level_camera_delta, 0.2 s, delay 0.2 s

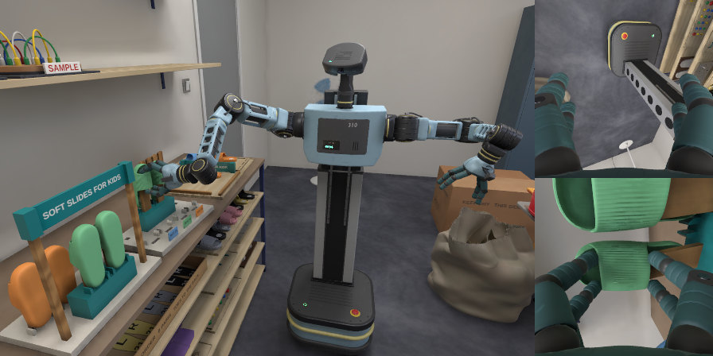R -412 397 1007, -93 23 29, 19 97 -17, 50, tips 19 -34 131, 19 33 131, -19 36 131, -19 -34 131. L 664 456 1007, -32 92 22, -92 -36 16, 112, tips 19 66 131, 19 -66 131, -19 -66 131, -19 66 131. Base. Camera 594, -1 37 93, 100 2 0

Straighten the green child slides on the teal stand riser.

R495497494511500499486t500503500i500497500m500495499r500504500 L500500500500500500500 B500500500
